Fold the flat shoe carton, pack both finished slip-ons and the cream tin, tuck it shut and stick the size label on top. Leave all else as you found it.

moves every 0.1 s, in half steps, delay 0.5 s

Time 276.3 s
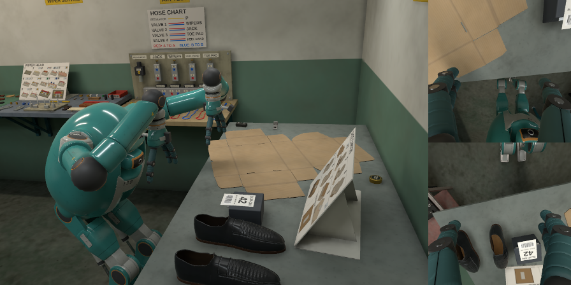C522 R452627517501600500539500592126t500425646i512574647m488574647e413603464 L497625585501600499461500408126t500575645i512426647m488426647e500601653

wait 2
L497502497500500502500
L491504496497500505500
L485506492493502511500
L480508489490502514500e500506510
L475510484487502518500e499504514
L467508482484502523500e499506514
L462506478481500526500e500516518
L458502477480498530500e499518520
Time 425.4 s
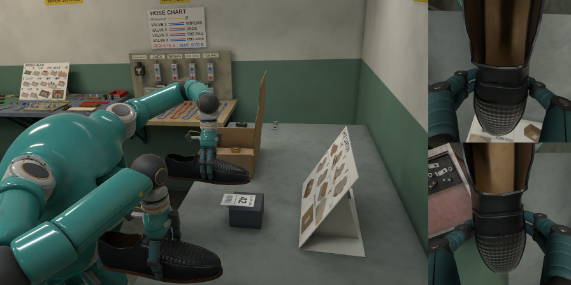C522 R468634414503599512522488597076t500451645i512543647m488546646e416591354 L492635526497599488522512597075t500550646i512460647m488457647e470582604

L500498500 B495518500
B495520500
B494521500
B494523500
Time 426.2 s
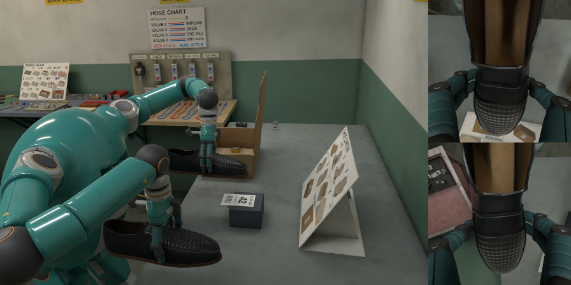C522 R467634428503599512522488597076t500451645i512543647m488546646e416591367 L492635540497599488522512597075t500550646i512460647m488457647e470582617

B492531500
B491532500
B491533500
B491534500
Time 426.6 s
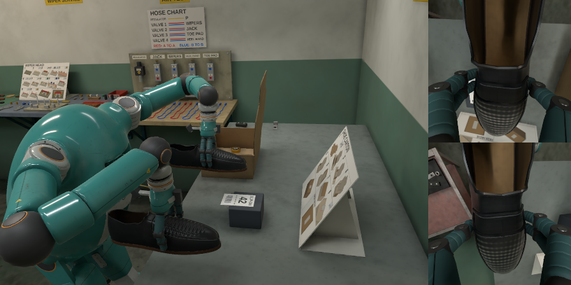C522 R467634441503599512522488597076t500451645i512543647m488546646e415591381 L491635553497599488522512597075t500550646i512460647m488457647e469582631

B491535500
B491536500
B491537500
B490537500
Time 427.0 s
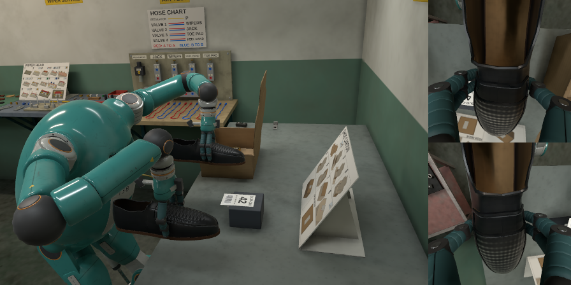C522 R467634454503599512522488597076t500451645i512543647m488546646e415591392 L491635566497599488522512597075t500550646i512460647m488457647e469582642

B490538500
B490539500
B490539500
B490540500
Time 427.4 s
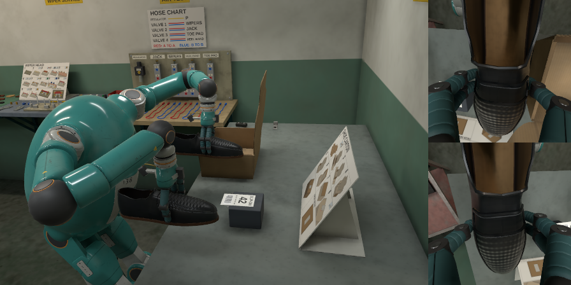C522 R466634470503599512522488597076t500451645i512543647m488546646e415591408 L490635582497599488522512597075t500550646i512460647m488457647e468582658

B490540500
B489540500
B489540500
B490540500
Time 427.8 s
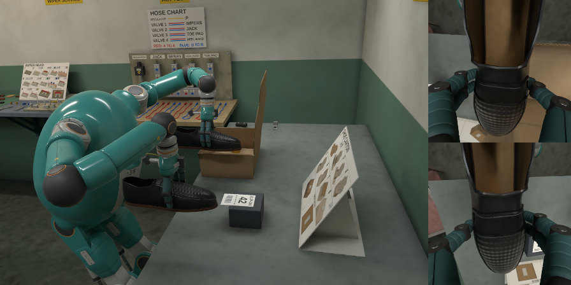C522 R466634488503599512522488597076t500451645i512543647m488546646e414591425 L490635599497599488522512597075t500550646i512460647m488457647e468582675

B490539500
B490539500
B490539500
B490539500
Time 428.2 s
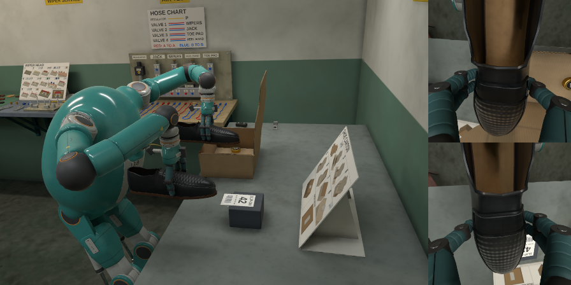C522 R465634506503599512522488597076t500451645i512543647m488546646e413591443 L489635618497599488522512597075t500550646i512460647m488457647e467582693

B490538500
B490537500
B490536500
B491535500
